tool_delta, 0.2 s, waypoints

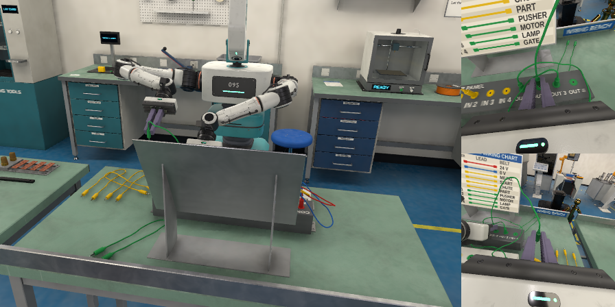R -292 478 1325, -15 44 -89, -99 0 16, 13. L -103 608 1153, -14 62 -77, -98 -1 17, 12. Base. Camera 725, 1 39 92, 100 -3 0

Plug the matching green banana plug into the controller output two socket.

R500500501500500500488 L496496504501498500488 B500500500
